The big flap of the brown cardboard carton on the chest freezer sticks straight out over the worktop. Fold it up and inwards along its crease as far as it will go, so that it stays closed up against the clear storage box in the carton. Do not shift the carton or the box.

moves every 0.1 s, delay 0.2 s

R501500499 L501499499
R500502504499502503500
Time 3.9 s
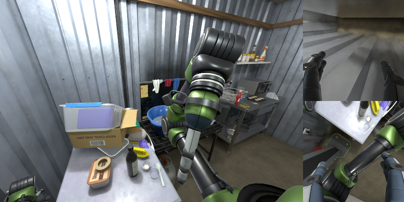C522 R527553297495600506546497589126t500425646i512574647m488574647e530573348 L337701330467588535532545417126t500575645i512426647m488426647e406646260

R498506511497504507500
R496510520495507512500
R494512528494509517500
R493513534494511519500
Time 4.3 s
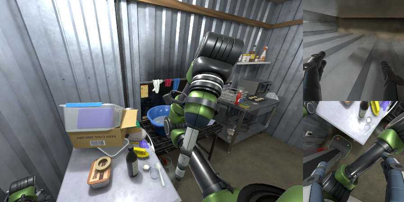C522 R526555300489599504549502587126t500425646i512574647m488574647e537577350 L337701330467588535532545416126t500575645i512426647m488426647e407646260

R493513538496511520500
R492513542497512520500 L500499499
R492513546499513521500
R493514551501513520500
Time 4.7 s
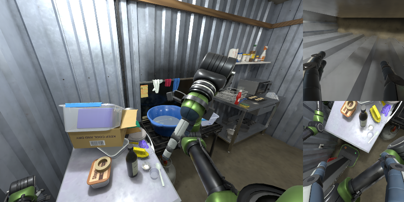C522 R522559313467594500557520580126t500425646i512574647m488574647e552593348 L337701330467588535532545416126t500575645i512426647m488426647e406646260

R494515556502514520500
R495517559503514518500
R495519562504515516500
R494521562505514514500
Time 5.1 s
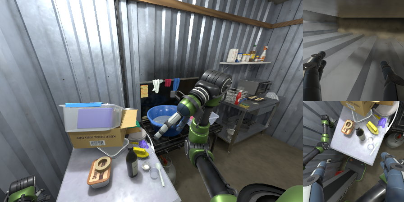C522 R519564332446584508563534570126t500425646i512574647m488574647e561609343 L336701330467588535532545416126t500575645i512426647m488426647e406646260

R494522562505513511500
R493525561505512509500
R493527560505512507500
R491530559505511505500
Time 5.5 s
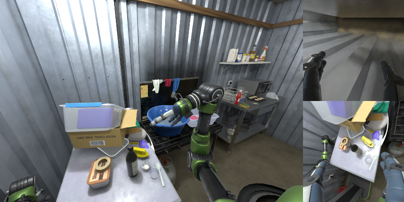C522 R517572354437575520568540562126t500425646i512574647m488574647e562621337 L336701330467588535532545416126t500575645i512426647m488426647e406646260

R490531558505510503500
R488534556505508500500
R487536555505508499500
R485538553505507497500
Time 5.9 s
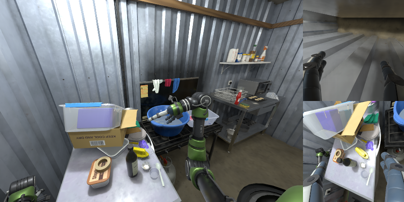C522 R514583375437571531573540556126t500425646i512574647m488574647e559629333 L336701330467588535532545416126t500575645i512426647m488426647e406646260

R485539551505506496500
R483541549505504495500
R482542548505504494500
R481544547506503493500
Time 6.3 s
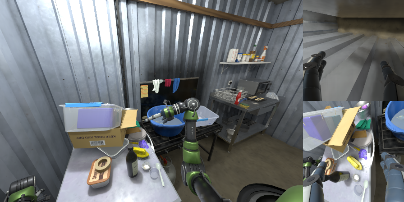C522 R510596393442571539578535552126t500425646i512574647m488574647e554633331 L337701330467588535532545416126t500575645i512426647m488426647e406646260

R480544546506502492500
R480546545507501490500
R480546544507500489500
R481543539507499489500
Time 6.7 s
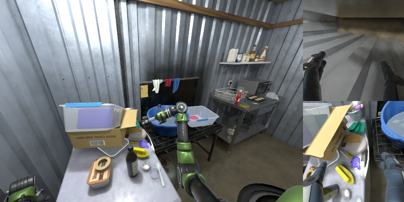C522 R504612410449573545582524552126t500425646i512574647m488574647e548634330 L337701330467588535532545416126t500575645i512426647m488426647e406646259

R484536532507498490500
R488525522505498493500
R493512511
hold
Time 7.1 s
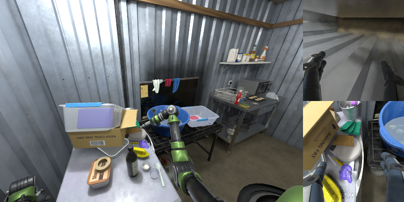C522 R499626422457576550583511555126t500425646i512574647m488574647e544632331 L337701330467588535532545416126t500575645i512426647m488426647e406646259

hold
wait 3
R500498498
hold
R500498498
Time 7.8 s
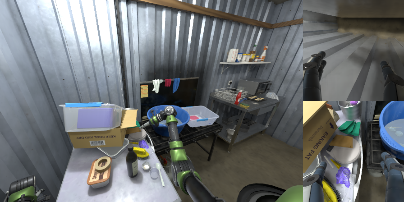C522 R498627424458576550583509555126t500425646i512574647m488574647e543631332 L337701330467588535532545416126t500575645i512426647m488426647e406646259

hold
hold
R489497505
R479494512
R469488518
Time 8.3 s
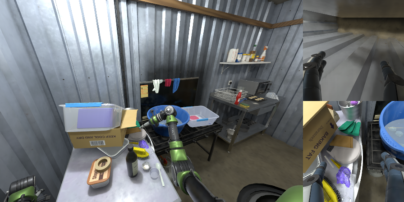C522 R497627424458576550583510555126t500425646i512574647m488574647e542631332 L337701330467588535532545416126t500575645i512426647m488426647e406646259

R468482519
R473472516
R481463511
R490456505
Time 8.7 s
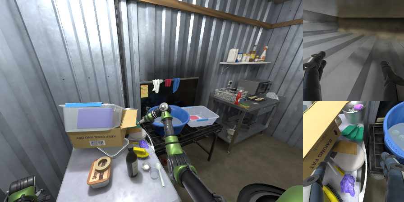C522 R487622430458576550583510556126t500425646i512574647m488574647e537622337 L337701330467588535532545416126t500575645i512426647m488426647e406646259

R493453501
R491454499
R485456498
R477461497
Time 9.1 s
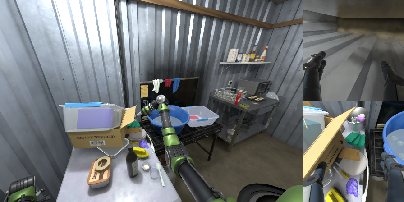C522 R483606432458576550583509556126t500425646i512574647m488574647e534612341 L337701329467588535532545416126t500575645i512426647m488426647e406646259

R470466496
R467474496
R469482497
R475489497
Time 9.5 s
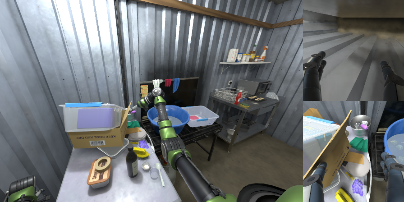C522 R474595431458576550583509556126t500425646i512574647m488574647e529603344 L337701329467588535532545416126t500575645i512426647m488426647e406646259

R482494498
R488497498t500499500
R492498498t500499499
hold
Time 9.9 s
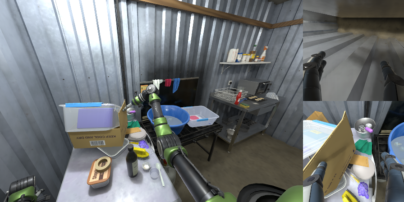C522 R467592431458576550583509556126t500425646i512574647m488574647e525600344 L337701330467588535532545416126t500575645i512426647m488426647e406646259

Rt500498499
R499500499
hold
hold
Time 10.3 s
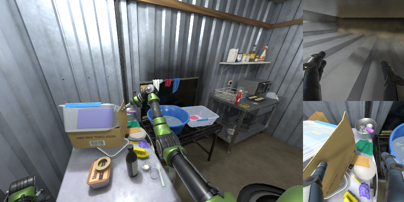C522 R466592431458576550583509556126t500426646i512574647m488574647e524600343 L337701330467588535532545416126t500575645i512426647m488426647e406646259

R511500497t500497499
R524499495
R540498488
R550497480t500501500
R550497474
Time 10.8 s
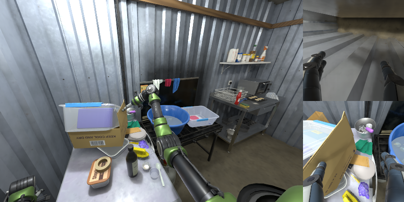C522 R470592430458575550583509556126t500423645i512574647m488574647e528603343 L337701329467588535532545416126t500575645i512426647m488426647e407646259

R544497472
R532498475
R521498481
R511499489
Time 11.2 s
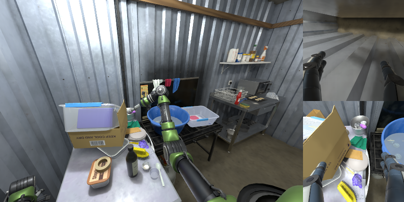C522 R486591422458575551583509555126t500425645i512574647m488574647e535612342 L337701330467588535532545416126t500575645i512426647m488426647e406646259

R505499494
hold
hold
hold
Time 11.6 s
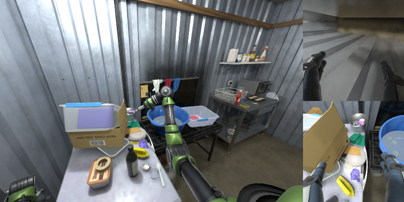C522 R490591418458575550583509555126t500425645i512574647m488574647e537613341 L337701330467588535532545416126t500575645i512426647m488426647e406646259

hold
hold
hold
hold
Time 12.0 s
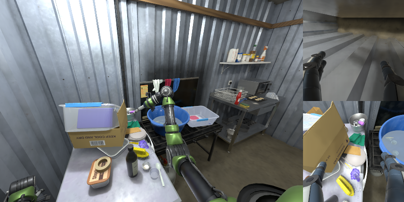C522 R490591418458576550583509555126t500425645i512574647m488574647e537613341 L337701330467588535532545416126t500575645i512426647m488426647e406646259

hold
R501499499
hold
hold
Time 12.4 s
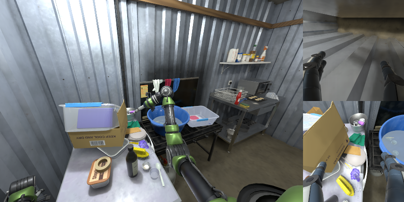C522 R490591418458576550583509555126t500425645i512574647m488574647e537613341 L337701330467588535532545416126t500575645i512426647m488426647e406646259

done
